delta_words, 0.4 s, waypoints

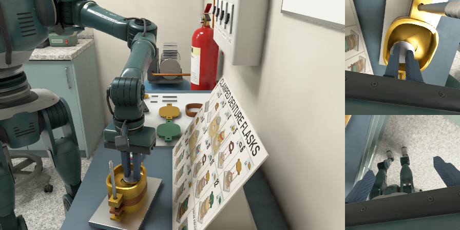R -447 122 488, 0 100 0, -76 0 -65, 110. L -100 416 546, -2 100 -1, -97 -1 26, 13. Base. Camera 1347, 0 43 90, 100 0 0

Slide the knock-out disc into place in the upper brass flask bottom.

R right 0 L left 9 down 2 near 6 tipaway 0 B500500500
